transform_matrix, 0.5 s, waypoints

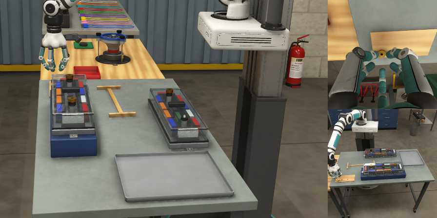R 747 -175 932, -1 1 -100, 78 63 0, 39, tips 0 -27 146, 27 -8 146, 16 23 146, -16 22 147, -26 -9 147. Base. Camera 540 2069 1583, -11 -93 -35, -99 10 5
matrix: -0.629 0.778 -0.009 0.747 0.778 0.629 0.005 -0.175 0.010 -0.004 -1.000 0.932; gripper: 0.039; thumb: 0.000 -0.027 0.146; index: 0.027 -0.008 0.146; middle: 0.016 0.023 0.146; ring: -0.016 0.022 0.147; little: -0.026 -0.009 0.147
base: 0.000 0.000 0.000

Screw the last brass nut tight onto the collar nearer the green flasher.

matrix: -0.647 0.763 0.001 0.752 0.763 0.647 -0.001 -0.178 -0.002 0.000 -1.000 0.899; index: 0.027 -0.009 0.146; middle: 0.016 0.022 0.146; ring: -0.015 0.023 0.147; little: -0.026 -0.009 0.146
